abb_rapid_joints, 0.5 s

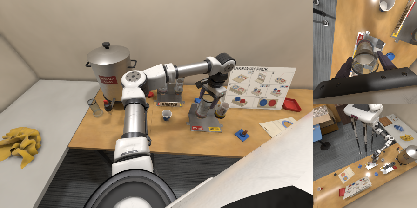R joints 14 94 85 91 86 95 163, 518 -476 226, 0 0 -100, 100 2 0, 73. Torso joints 672. Base. Camera 240 -35 702, 60 -30 -74, -45 -89 0
MoveAbsJ [14.0,93.8,85.5,91.1,86.1,94.7,163.2], vmax, fine, tool0;
g_MoveTo 72.7;
Set_torso [672.4];
Set_base [0.0,0.0,0.0];

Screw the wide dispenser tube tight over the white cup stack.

MoveAbsJ [14.0,94.4,85.4,91.3,85.6,94.6,151.5], vmax, fine, tool0;
g_MoveTo 73.4;
Set_base [0.0,0.1,0.0];
